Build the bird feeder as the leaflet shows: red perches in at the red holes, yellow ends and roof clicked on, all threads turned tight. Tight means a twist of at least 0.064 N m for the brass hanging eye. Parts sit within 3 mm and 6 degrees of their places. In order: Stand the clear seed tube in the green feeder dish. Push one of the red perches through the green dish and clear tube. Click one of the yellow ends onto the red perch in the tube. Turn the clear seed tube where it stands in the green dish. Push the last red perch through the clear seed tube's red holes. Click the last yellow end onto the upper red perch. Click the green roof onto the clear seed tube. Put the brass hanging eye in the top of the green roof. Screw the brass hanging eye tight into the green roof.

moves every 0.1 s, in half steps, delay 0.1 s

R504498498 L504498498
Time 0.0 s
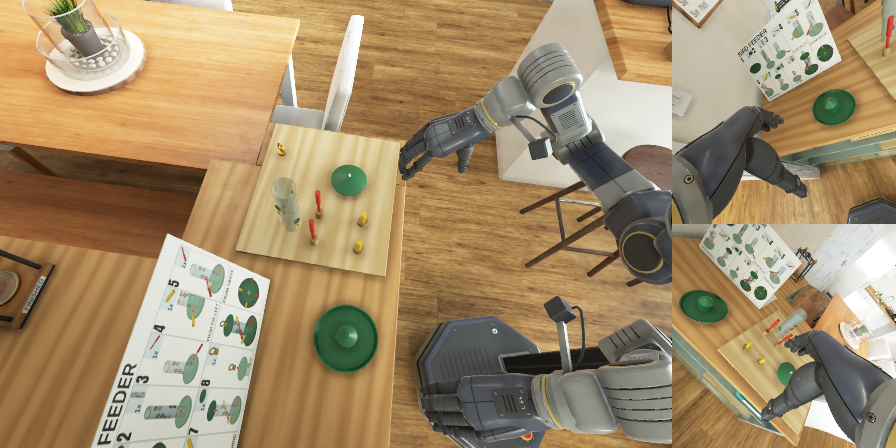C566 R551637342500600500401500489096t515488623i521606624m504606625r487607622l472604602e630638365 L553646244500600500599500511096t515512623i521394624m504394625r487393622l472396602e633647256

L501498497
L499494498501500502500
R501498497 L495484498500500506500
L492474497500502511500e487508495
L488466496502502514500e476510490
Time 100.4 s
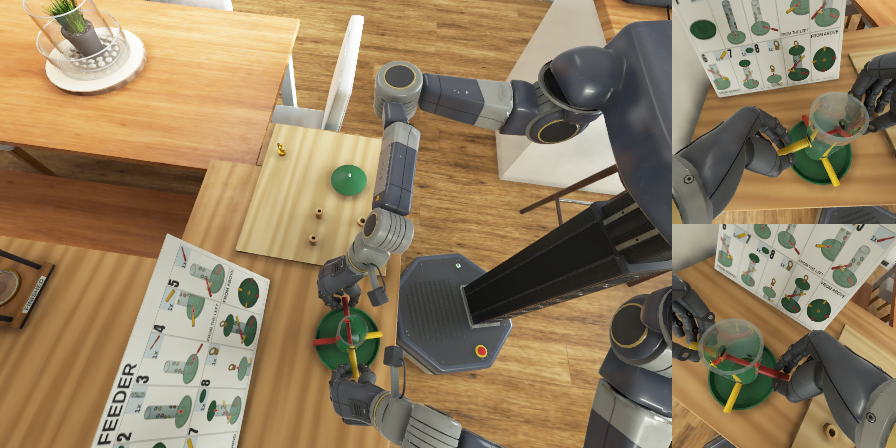C566 R507680285522593471402521495014t516529625i521557626m504559626r488551621l473554609e534622379 L512680252513589543597480513014t516469625i522440625m504440626r488445621l472443609e597656199

Ri500507500r500511500l500508500 Li499497500r500491500l500492500
Rr500505500l501506500 Lm500499500l500496500
R501494504t499502500 L502494500e499492496
R496468512 L498468488t500499500e491476489
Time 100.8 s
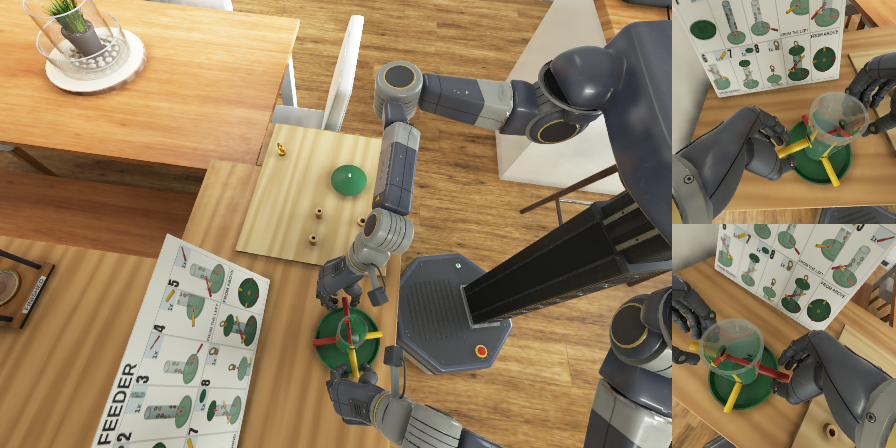C566 R507680285522593471402521495025t516526625i521567626m504566626r487566621l472566609e534622379 L512680252513589543597480513025t515473625i521434625m504433625r487434621l472432609e597656199

R489444519 L493446477e486468486
R492458515 L496460483e489478490
L501486496
R502498502
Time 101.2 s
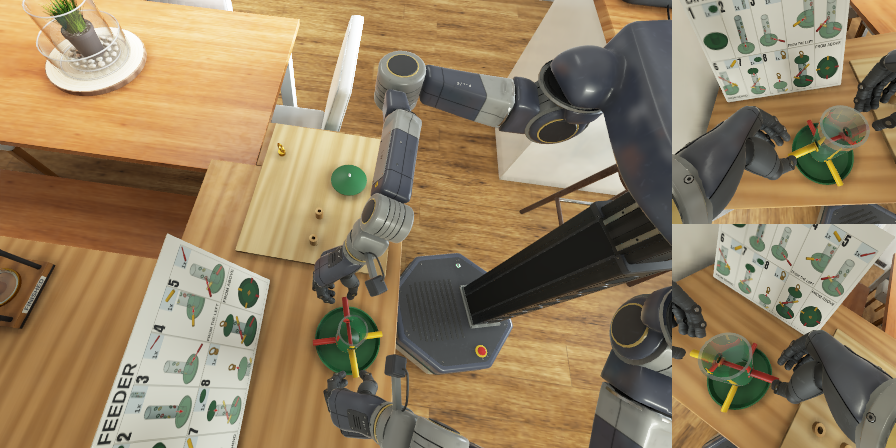C566 R506672287521593471402521495024t515527625i521567626m504567626r487567621l473569609e534618381 L511672248513589543597480513024t515473625i521434625m504434625r487433621l472432609e596651197

hold
hold
Rt500493501i501510500m500504500r500501500
Rt500472501i501532498m500521500r500512501l499505500
Rt498453493i501549489m500541495r500528500l498517499
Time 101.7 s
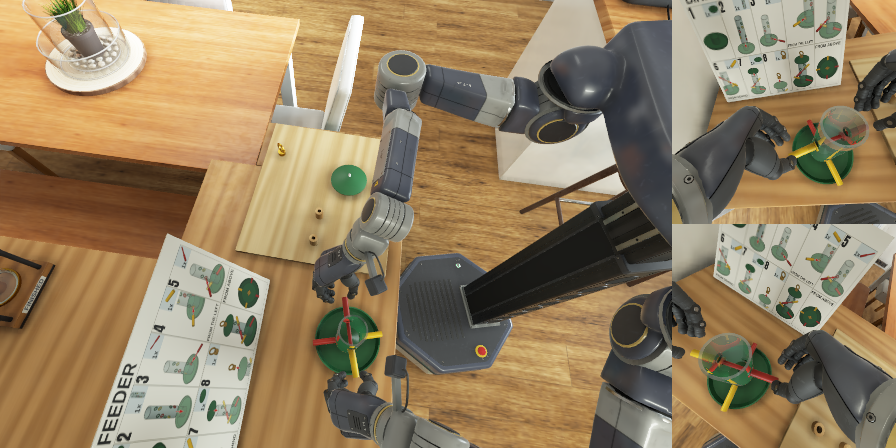C566 R506672287522593471402521495026t515527625i521568626m504567626r487567621l473569609e534618382 L511672248513589543597480513024t515473625i521434625m504434625r487433621l472432609e595651197

Rt500447483i500550482m500554485r500547492l497536492 L502498502
Rt499461481i499533484r500550484l497549477
Ri499517489l498534481
Rt501493494m500511493l501518486
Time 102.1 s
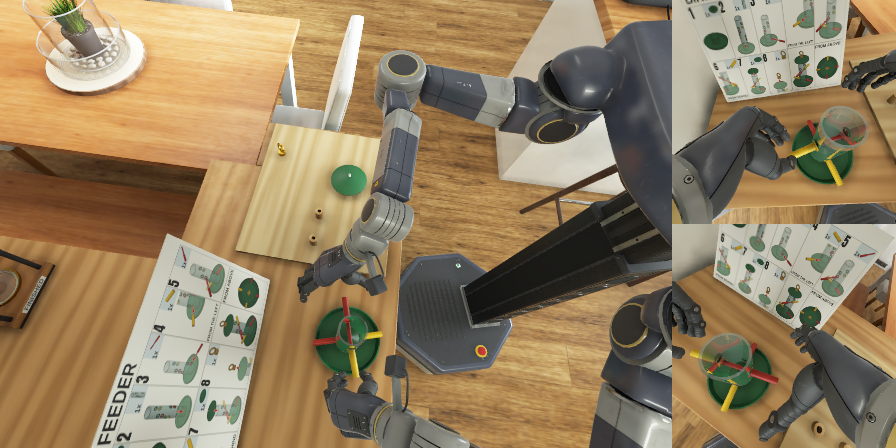C566 R506672287522593471402521495096t514468611i521626610m504623613r487619613l469612597e534618381 L511672248513589543597480513024t515473625i521434625m504434625r487433621l472432609e595651197

Rt501498497r500507495l500508491
hold
Rm500501499 Lt499504501i501494502m500498501r500501500
Lt499516502i501481503m500488502r501512493l502505499
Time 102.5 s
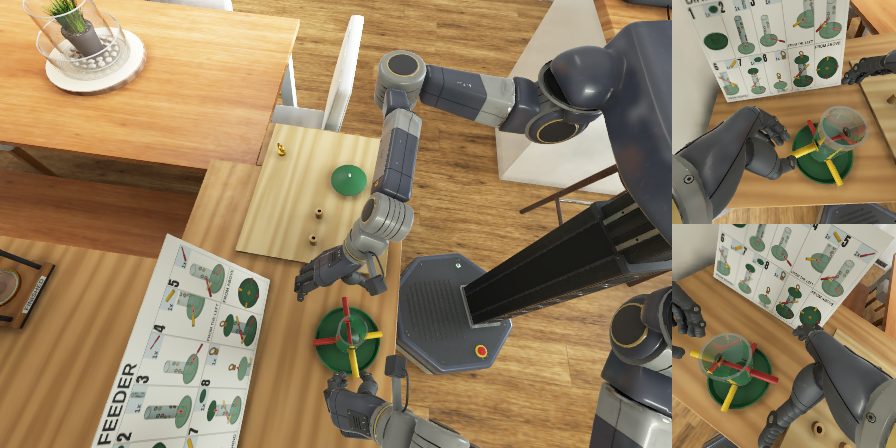C566 R506672287522593471402521495096t515464606i521630607m504631608r487630605l469624584e534618381 L511672248513589543597480513024t515473625i521434625m504434625r487433621l472432609e595651197

Lt499530501i502469501m501474502r502523476l505519489
Lt500534498i502469498m502466500r502525457l507529471
Lt501525496i502479496m502471498r502513457l505523460
Li501490497r501504472l502510463
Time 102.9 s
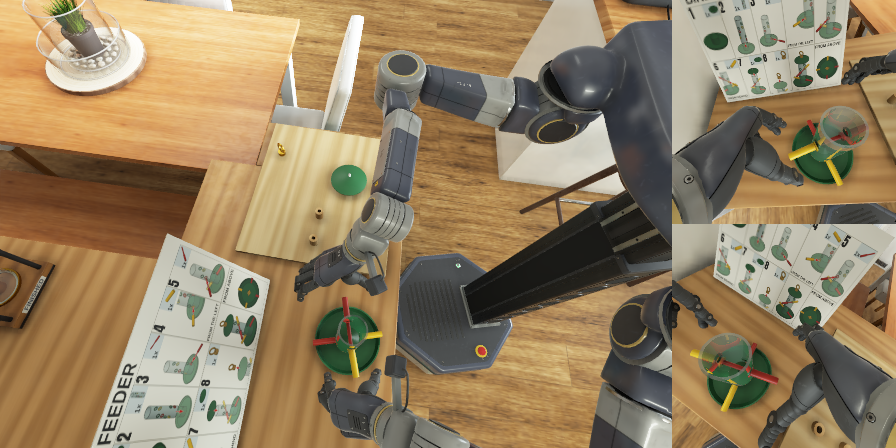C566 R506672287522593471402521495096t515464606i521630607m504630608r487630605l469625583e534618381 L511672248513589543597480513086t515504625i523400626m506404628r490460588l478457590e595651197

Ll500502481
Ll501500494
Lt500501500r500500496l500500497
R503502519500496502500t500505506i500493506m500493506r500493506l502494507 L502498502504502501500t500490501i500506500m500507500
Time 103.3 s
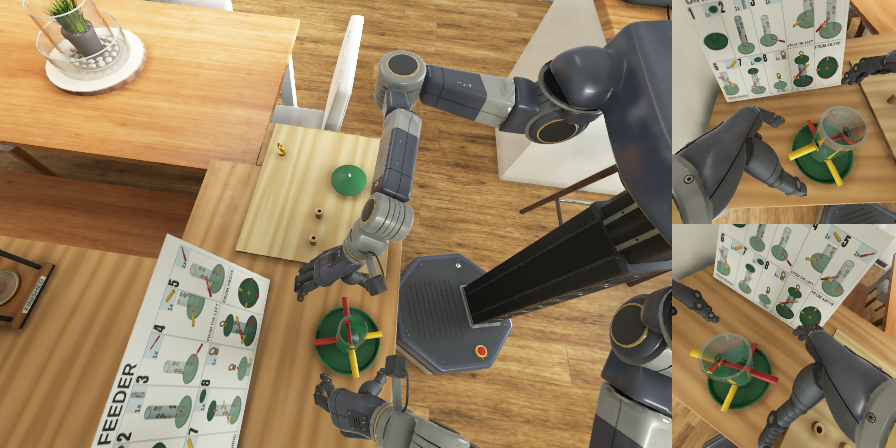C566 R506672287522593471402521495096t515464606i521630607m504630608r487630605l469625583e534618381 L511672248513589543597480513096t515511623i523397625m506393625r490460570l479462563e595651197

R508508558503490506500t500512510i500488510m500488510r500488510l503490511 L499496506516506502500i500511501m500512500
R509514592505484509500m500488510r500488510l503489511e528500585 L497494510528510504500t500486501i500511500m500512500
R512518603507480509500t500509507i500493506m500495504r500494504l501495505e538500592 L496494512529512506500t500495500i500503500m500510500e503520510
R512518603507480509500t501506503i500495503m500495503r500495503l500497503e546504589 L497492510529512506500t499496500i500503500m500505500e506524515
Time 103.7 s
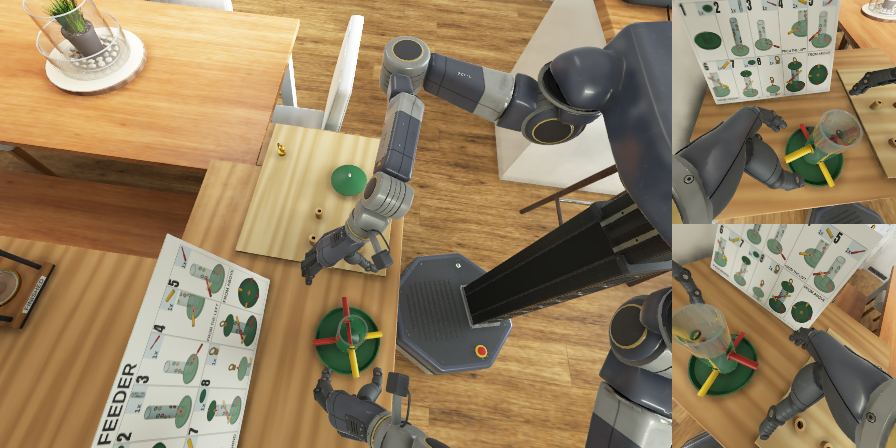C566 R507675301519595476402516487096t515474615i521619616m504619618r487619615l472615594e538618393 L510671250514583555598480504078t515499624i523408626m506405625r490460566l478461560e597655198

R512518599507482509500t501499500i500499500m500499500e553506586 L497494510530512504500t500496500i500501500m500501500
R512518599507482509500t500492494i500498501m500498501r500499501e561504585 L497496510530512504500t500492501i500503500m500501500r500499498l501499498
R512518601507480509500t500499499m500498501r500499500e568500580 L497496510530512504500t500499500i500498500r500499500l501500500
R512518601509480509500t500503501e572498575 L497496510530512504500i500501500
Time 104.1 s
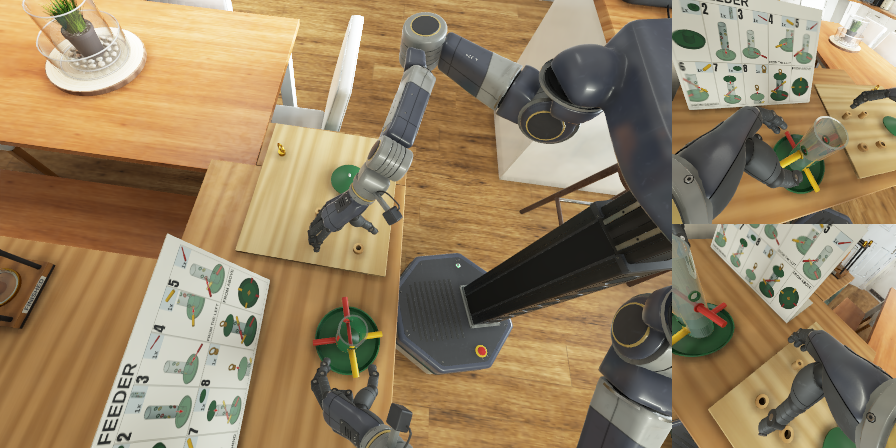C566 R509679324515597484404510473096t515473615i521616618m504617619r487616616l472613596e550619413 L509670252517569571598484491070t515494625i523409626m506408625r490460566l479461559e598660202

R512518599509482509500t500504502m500499501e574498563 L495494509530512504500r500500501l500500501
R512518599507482509500t500503502e580494560 L495494509530512504500t500502500
R512518601507482509500t500503501i500498501m500499501e584494552 L496496512529512506500
R512518601509482509500t500499500i501500501m500500501e583494544 L496498512530512504500
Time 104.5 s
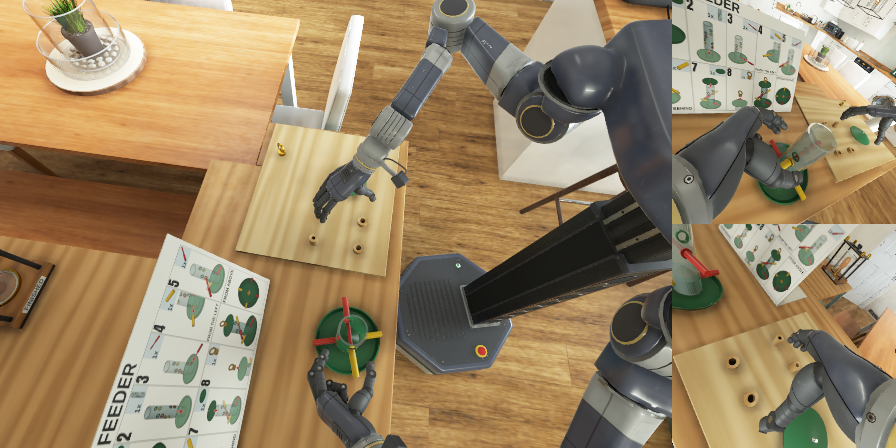C566 R511683344510599490408506461096t515477617i521615618m504616620r487616616l472613596e567618428 L508668254522554581597490480072t515496624i523410626m506409625r490460566l479461560e596664206

R512518599509480511500t500501500i501501500m501500500e584498536 L497496510530512504500
R510520598507480511500i501500500m500501500e581496530 L497496508526510504500
R512518599507480509500e574500520 L499498504514506502500
R510514584507484507500
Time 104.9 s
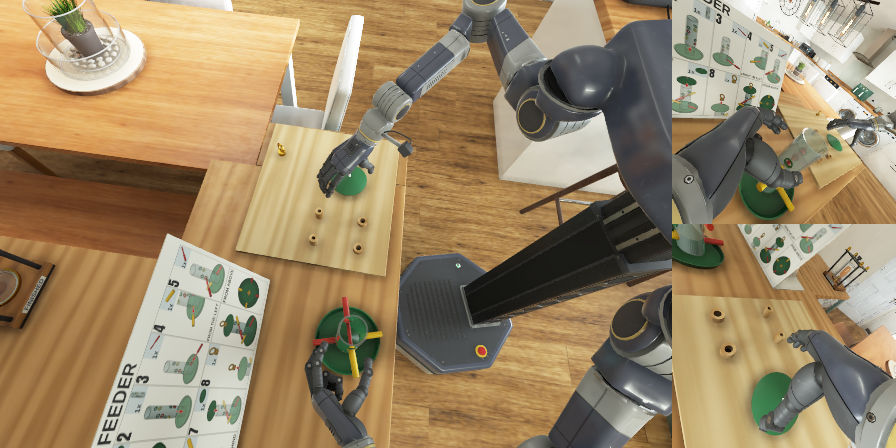C566 R513688369502600497415501447096t515479618i522615619m504616620r487616616l472613596e587618437 L507667257529535589595500470072t515497625i523410626m506409625r490460566l479461560e593668210

R506508543
R503502510502498502500i499500500m500499500 L502500500
R502498498502498500500
hold
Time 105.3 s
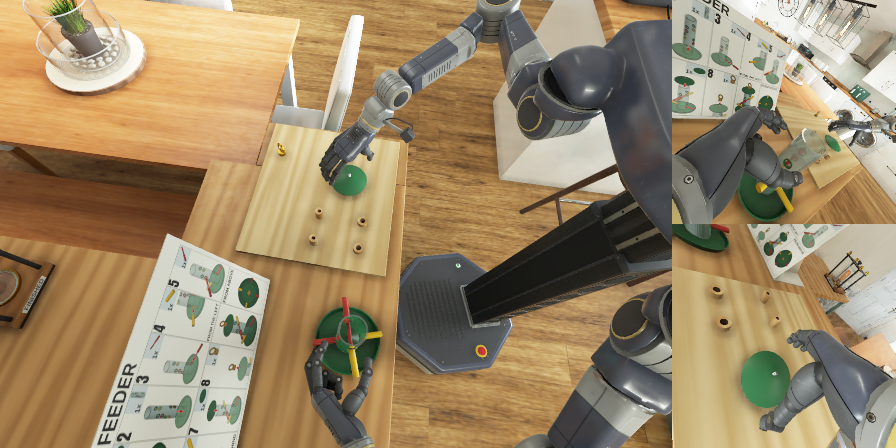C566 R514689378500600499418499443096t515479618i521614619m504616620r487616616l472613596e596619439 L507667257529534589595500469072t515497625i523410626m506409625r490460566l479461560e592668211

hold
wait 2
L504498499
R500500500
hold
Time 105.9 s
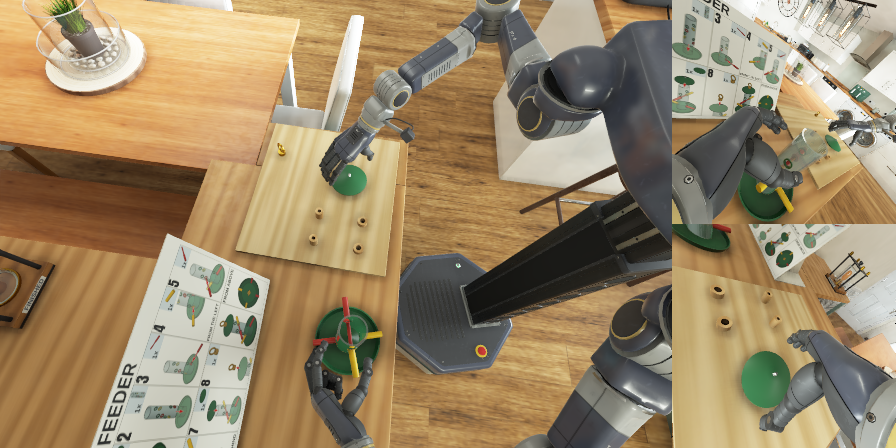C566 R514689378500600500418500442096t515479618i521614619m504615620r487616616l472613596e595619439 L507667257529534589595500469072t515497625i523410626m506409625r490460566l479461560e592668211

hold
R502520498 L506504513
R502542498 L510508528
R502548498 L512510532
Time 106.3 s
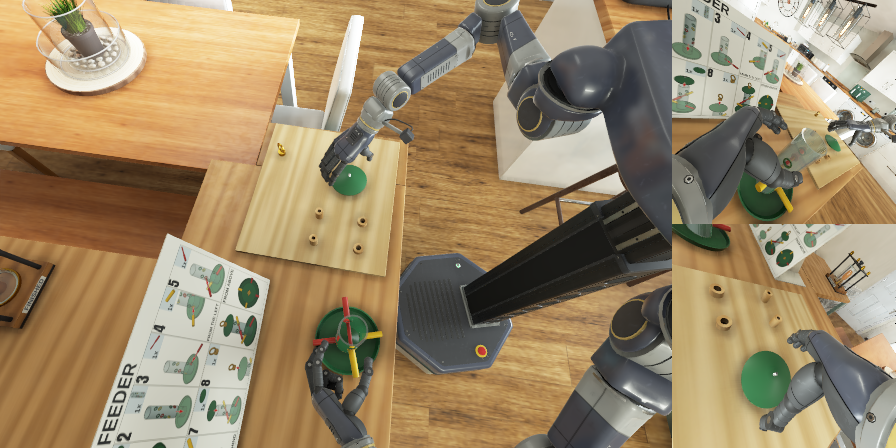C566 R514690378500600500418500442096t515479618i521614619m504615620r487616616l472613596e595620439 L507667257529534589595500470072t515497625i523410626m506409625r490460566l479461560e593669211

R502544500e492522497 L512512532
R500526500e490510497 L514512532
R502508500 L512510530
R502500498 L508506517
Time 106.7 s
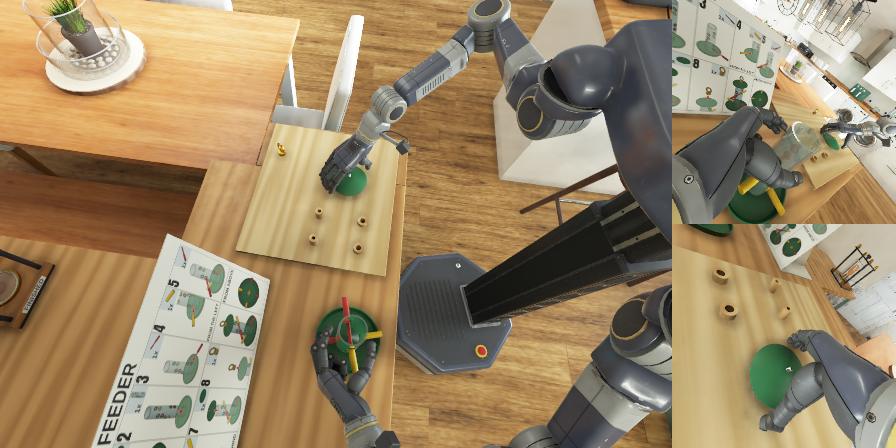C566 R514700377500600500418500442096t515479618i521614619m504615620r487616616l472613596e594625438 L510670265529534589595500469072t515497625i523410626m506409625r490460566l479461560e595672214

hold
hold
Rt500503503i500496503m500496503r500498502l500496503 Lt500496500i500503500m500504500
Rt500504503i500495503m500495503r500497503l500495504 Lm500505500
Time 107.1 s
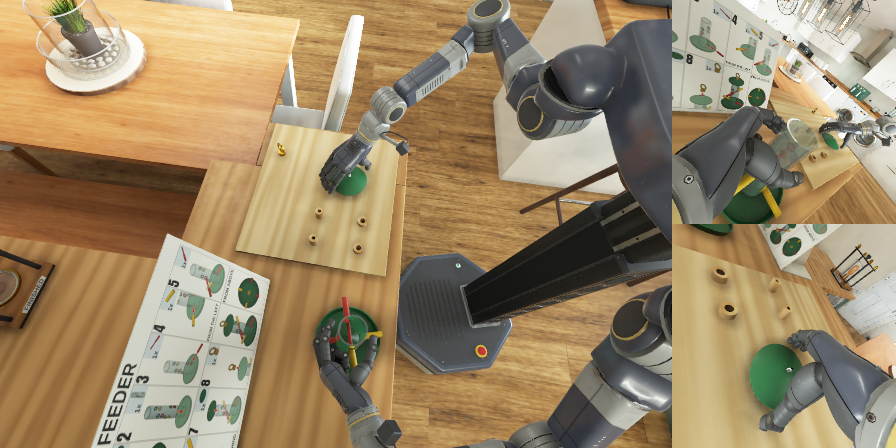C566 R514700377500600500418500442096t515479618i521614619m504615620r487616616l472613596e594625438 L510671268529534589595500469072t515497625i523410626m506409625r490460566l479461560e596673215

Ri500494503m500494503r500497503 Lt500496500i500503500m500505500
Rt500507503i500493503m500494503r500495503l500495503 Lt500496500i500503500m500505500
Rm500495502r500494503l500493504 Lt500496500i500503500m500505500
Rm500495501r500494502 Lt500496500i500504500m500505500
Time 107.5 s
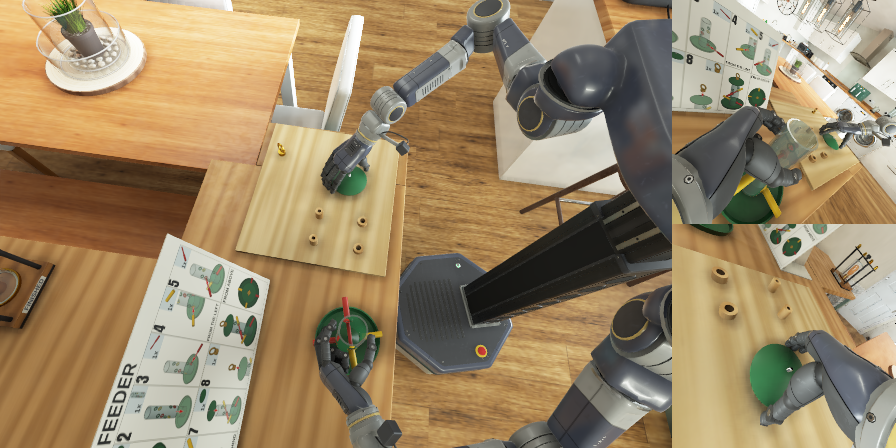C566 R514700377500600500418500442096t515485622i521607623m504608625r487611620l472606601e594625438 L510671268529534589595500469062t515492625i523414626m506416626r490460566l479461560e596673215

Rt500504501i500498501m500495500r500494501l500498501 Lt500496500i500504500m500505500
Rt500503501i500498501m500495500r500495501 Lt500496500i500504500m500505500
Rm500494500r500494500 Lt500496500i500504500m500501500
Rt500497499m500499500r500494500 Lt500501500i500504500
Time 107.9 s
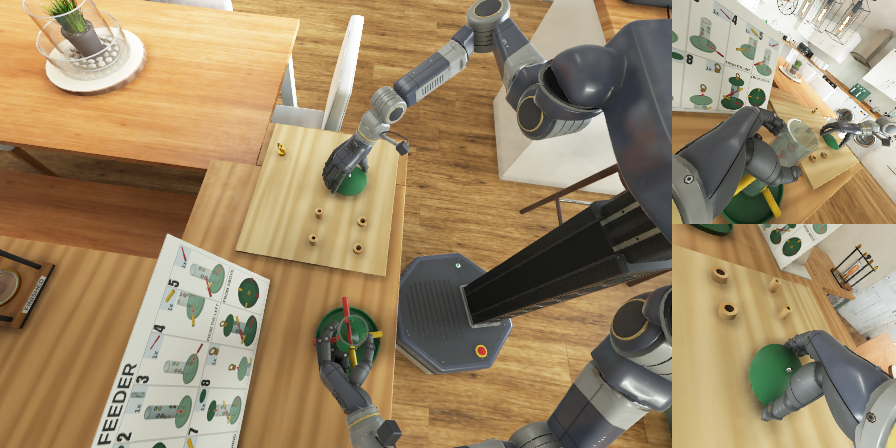C566 R514700377500600500418500442096t515488623i521604625m504603625r488603622l472603603e594625438 L510671268529534589595500469054t515488625i523419626m506420626r490460566l479461560e596673215

Rt500502500i500501499m500499500r500497500l500497502 Li500505500
Rt500507502i500499500m500499501 Lt500498500i500501500m500503500
Rt500513503i500497501m500497501 Lt500491499i500501499m500504499r500500498l500500498
Rt500511503 Lt501487499i500503500m500506499r500500497
Rt500514504i500490503m500489500r500495500l501496502 Lt501487499l501500497
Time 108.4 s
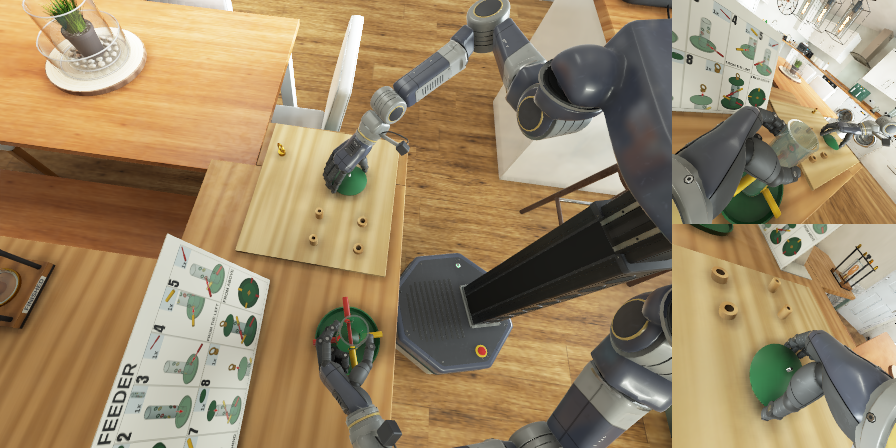C566 R514700377500600500418500442096t515490623i521604624m504603625r488600622l472600604e594625438 L510671268529534589595500469053t515489625i523420626m506420626r490460566l479461560e596673215

Rr500494500l501495503 Lt501488499i500506500m500508499r500500497
Li500507499m500508498r500500497l501499497
Ri500493502m501492500r500499500
Li499506499r500500497l500500498
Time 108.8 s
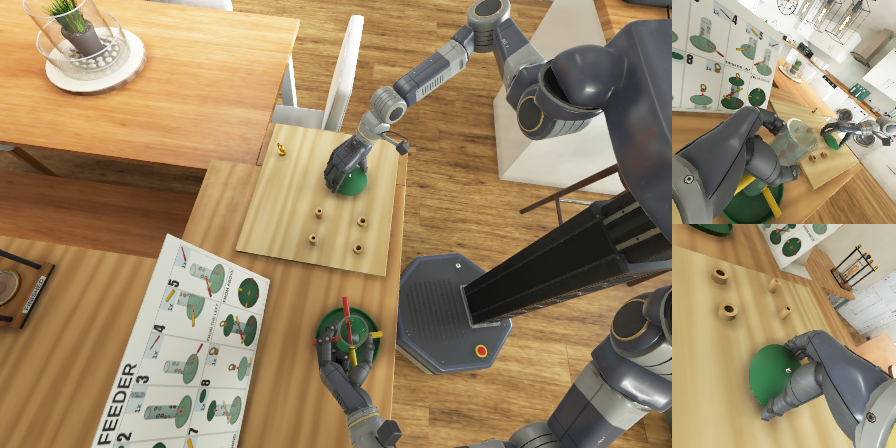C566 R514700377500600500418500442096t515489623i521602625m504601625r487596621l473595607e594625438 L510671268529534589595500469051t515487624i524421626m506420626r490460562l479460556e596673215

Lr500500497l500500498
R502490498
R503462492 Lr500499497l500500498
R501438476500502502500
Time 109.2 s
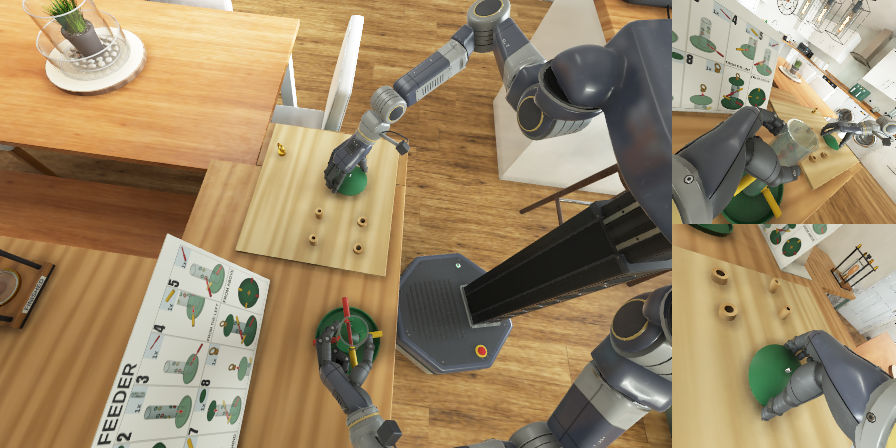C566 R514699377500600500418500442096t515489623i521602625m504601625r487597621l473593608e593624438 L510671268529534589595500469051t515487624i523421625m506421625r491460559l479460554e596673215

R501430450500504502500e470456496 Ll500499498
R500428429500506500500e451454489
R499428423500506500500 L502498498r499499499
R499430423500506500500
